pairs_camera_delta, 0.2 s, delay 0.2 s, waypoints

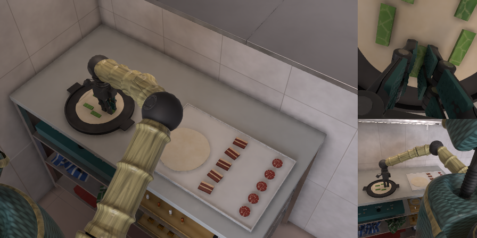R -288 -49 1717, 2 63 78, 54 -66 52, 13. Camera 1340, -1 -62 -78

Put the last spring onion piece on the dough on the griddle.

position x=+0 y=+0 z=+0 rotation rx=+0.0 ry=-0.2 rz=-0.1 grip=+20
